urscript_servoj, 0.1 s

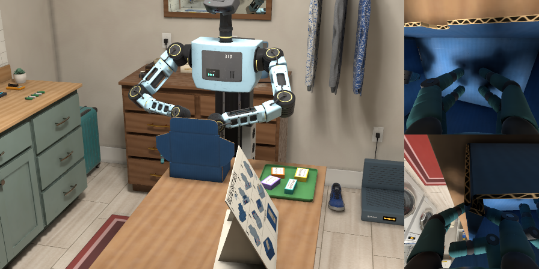R joints 37 37 -68 111 17 -73 -25, 494 -96 904, 57 7 -82, -9 100 2, 7, tips 19 -11 131, 19 11 128, -19 -21 84, -19 -49 131. L joints 59 27 -82 87 68 -69 -27, 471 31 883, 3 -25 -97, -7 97 -25, 24, tips 19 20 132, 19 -21 131, -19 -20 131, -19 21 131. Torso joints 788. Base. Camera 2436 726 1842, -88 -31 -36, -33 94 -1
servoj([0.6427, 0.6408, -1.1916, 1.9290, 0.2912, -1.2747, -0.4425]) # right
rq_move(240) # right
set_thumb([0.019, -0.011, 0.131]) # right
set_index([0.019, 0.011, 0.128]) # right
set_middle([-0.019, -0.021, 0.084]) # right
set_ring([-0.019, -0.049, 0.131]) # right
servoj([1.0238, 0.4646, -1.4305, 1.5188, 1.1943, -1.2016, -0.4678]) # left
rq_move(199) # left
set_thumb([0.019, 0.020, 0.132]) # left
set_index([0.019, -0.021, 0.131]) # left
set_middle([-0.019, -0.020, 0.131]) # left
set_ring([-0.019, 0.021, 0.131]) # left
set_torso([0.788])
set_base([0.000, 0.000, 0.0000])

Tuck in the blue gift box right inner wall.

servoj([0.6268, 0.6502, -1.1895, 1.9088, 0.2984, -1.2190, -0.4451]) # right
rq_move(255) # right
set_thumb([0.019, -0.006, 0.129]) # right
set_index([0.019, 0.009, 0.128]) # right
servoj([1.0202, 0.4635, -1.4314, 1.5146, 1.1930, -1.1950, -0.4700]) # left
rq_move(198) # left
set_thumb([0.019, 0.021, 0.132]) # left
set_index([0.019, -0.021, 0.132]) # left
